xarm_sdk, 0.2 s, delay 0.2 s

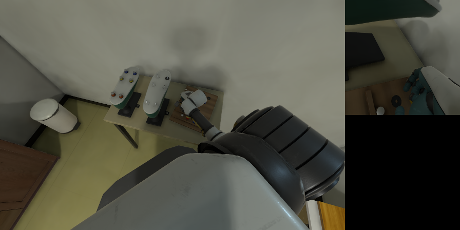R 418 -373 27, 0 0 -100, 97 -26 0, 17, tips 17 24 107, 17 70 108, 6 43 74, -10 40 66, -22 39 60. Base. Head -33 61. Camera 45 -40 785, 40 -26 -88, -54 -84 0
arm.set_servo_cartesian([418.2, -373.4, 27.2, -180.0, -0.2, 75.1])
arm.set_gripper_position(155)
arm.move_thumb(16.6, 24.0, 106.7)
arm.move_index(17.2, 69.8, 108.1)
arm.move_middle(6.2, 43.3, 74.1)
arm.move_ring(-10.4, 39.9, 65.6)
arm.move_little(-21.7, 38.8, 59.9)
base.move(0.0, 0.0, 0.0)
head.move(-33.0, 61.1)

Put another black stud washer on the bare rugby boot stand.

arm.set_servo_cartesian([419.4, -373.9, 25.2, -180.3, -0.1, 74.7])
arm.move_thumb(16.6, 24.1, 106.7)
arm.move_index(17.1, 69.7, 108.1)
arm.move_middle(6.2, 43.3, 74.2)
arm.move_ring(-10.4, 40.0, 65.6)
arm.move_little(-21.4, 38.9, 59.4)
base.move(0.1, 0.0, 0.0)
